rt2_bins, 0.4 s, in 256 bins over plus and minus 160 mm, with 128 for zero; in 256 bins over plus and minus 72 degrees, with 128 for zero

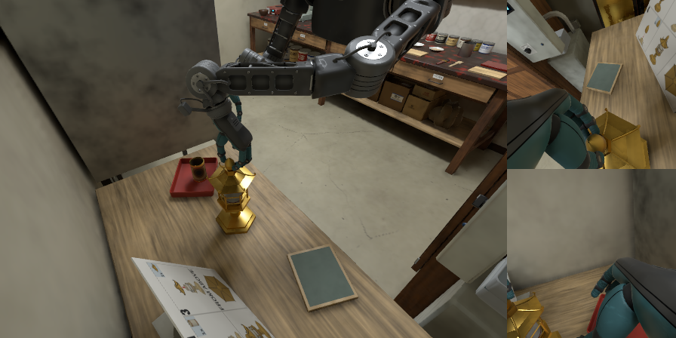R 534 -9 266, 30 64 -71, 90 -44 -1, 42, tips 15 8 124, 15 85 126, 7 44 74, -10 40 66. L 624 175 255, 14 -21 -97, 53 -81 25, 22, tips 15 -28 124, 24 -66 125, 6 -65 125, -10 -40 64. Camera 847 652 690, -40 -63 -66, -84 55 -2

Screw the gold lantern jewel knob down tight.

0 128 128 128 128 128 128 143 128 128 128 128 128 128 128 128 128 128 128 128 130 128 128 128 128 45 237 128 125 127 128 129 128 128 129 128 128 128 125
